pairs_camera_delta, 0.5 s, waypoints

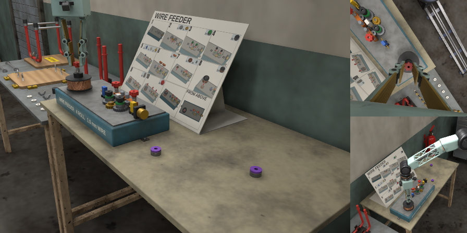R -380 -220 1293, -1 92 38, -99 -5 9, 28. Base. Camera 1308, 1 -92 -38

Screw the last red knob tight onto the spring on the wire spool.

position x=+0 y=+0 z=+0 rotation rx=-0.5 ry=+43.2 rz=+17.8 grip=-28
